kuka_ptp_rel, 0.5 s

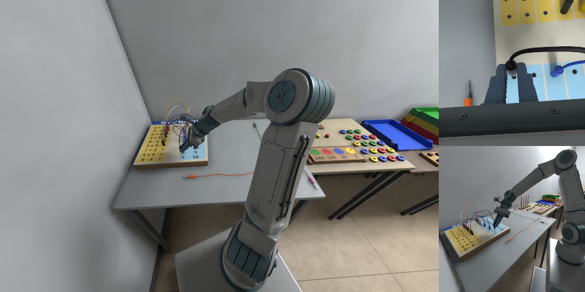R joints 55 24 57 116 30 41 -95, 527 79 107, 22 62 -75, 94 -33 0, 13. Torso joints 370. Base. Head -23 43. Camera 0 117 587, 67 -29 -68, -39 -92 0

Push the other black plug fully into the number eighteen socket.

GRIP(0.0)
